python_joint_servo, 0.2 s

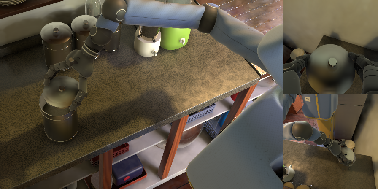R joints 73 0 -68 95 -71 -7 160, 610 432 249, -13 66 -74, 97 25 6, 123, tips 0 -74 178, 15 63 179, -15 79 177. Torso joints 824. Camera -213 683 1450, 47 -35 -81, -49 -87 9
arm.servo_j([1.273, 0.001, -1.190, 1.654, -1.230, -0.126, 2.786])
arm.gripper.move(0.123)
arm.move_thumb(0.000, -0.074, 0.178)
arm.move_index(0.015, 0.063, 0.179)
arm.move_middle(-0.015, 0.079, 0.177)
torso.move(0.824)

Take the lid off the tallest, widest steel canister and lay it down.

arm.servo_j([1.278, 0.043, -1.192, 1.706, -1.236, -0.120, 2.813])
arm.gripper.move(0.108)
arm.move_thumb(0.000, -0.040, 0.178)
arm.move_index(0.015, 0.045, 0.179)
arm.move_middle(-0.015, 0.043, 0.180)
